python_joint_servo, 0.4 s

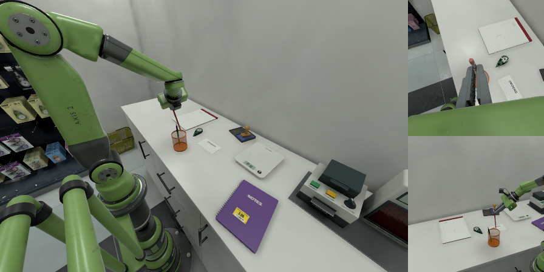R joints 2 -2 124 -107 -67 81, 318 149 1130, 25 68 -69, 97 -18 17, 6. Camera 55 -412 1402, 51 63 -59, 78 -63 0
arm.servo_j([0.039, -0.036, 2.156, -1.859, -1.161, 1.407])
arm.gripper.move(0.006)

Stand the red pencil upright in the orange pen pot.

arm.servo_j([0.032, 0.005, 2.173, -1.746, -1.226, 1.451])
arm.gripper.move(0.000)
